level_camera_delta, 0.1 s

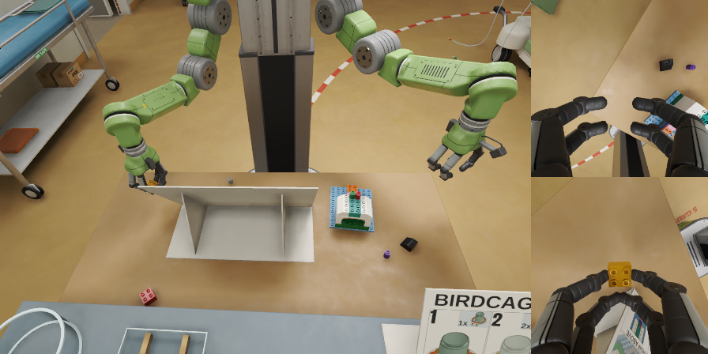R -393 708 646, 0 100 -1, 57 1 82, 25, tips 19 -20 146, 18 21 146, -18 6 146, -18 -4 146. L 439 628 582, 0 100 0, -89 0 -46, 30, tips 18 23 131, 18 -23 131, -18 -23 131, -18 23 130. Base. Camera 802, -5 73 68, 100 7 0

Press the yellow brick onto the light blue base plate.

R553492514502454500485t500523490i500467484m500470481r500532478 L500500500500500500501i500500500m500501500r500499500 B500500500
